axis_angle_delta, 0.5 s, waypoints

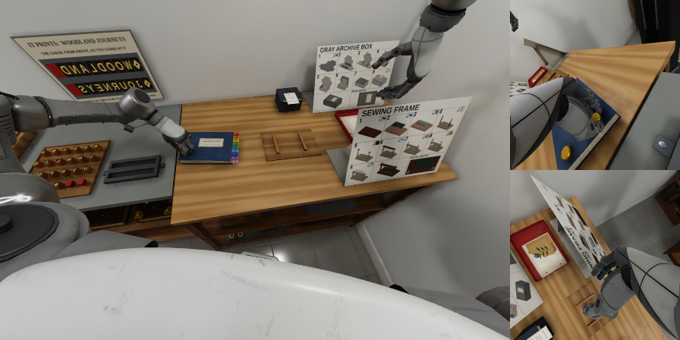R 666 -274 1236, 54 36 -76, -53 -55 -64, 60, tips 12 13 134, 25 88 135, 7 89 136, -11 89 131. L 532 394 931, 0 0 -100, 16 99 0, 14, tips 16 -36 133, 26 -64 134, 6 -67 134, -11 -43 69. Base. Head 9 57. Camera 125 12 1506, 53 9 -84, 16 -99 0

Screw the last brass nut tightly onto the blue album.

right position: 0.0 -0.1 0.0; gripper: 5.9; thumb: 0.0 0.0 0.0; index: 0.0 0.0 0.0; middle: 0.0 0.0 0.0; ring: 0.0 0.0 0.0
left position: 0.2 -0.1 -0.1; rotation: 0.00 0.00 -1.00 57.5; gripper: 0.0; thumb: 0.0 -1.3 -0.4; index: -0.1 0.6 -0.1; middle: 0.1 0.7 -0.2; ring: 0.0 -0.1 -0.6
base: 0.0 0.0 0.0
